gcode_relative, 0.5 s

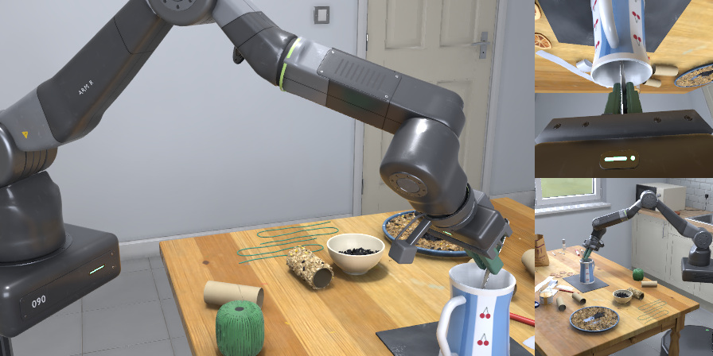R 803 173 173, 33 57 -75, -87 50 0, 9. Camera 899 -644 534, -46 84 -29, 88 47 -2

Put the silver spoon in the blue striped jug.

G91 G1 X-1.8 Y-3.6 Z-34.0 A-0.2 B0.5 C0.0 S18.6
